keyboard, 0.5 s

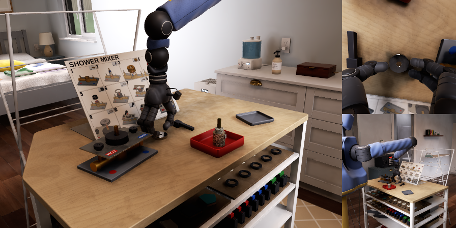R -53 401 950, -1 100 -2, -58 -2 -82, 48, tips 0 -36 159, 15 35 160, -15 34 160. Camera 420, -1 33 94, 100 4 0

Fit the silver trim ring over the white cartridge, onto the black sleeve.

> d1 f8 w1
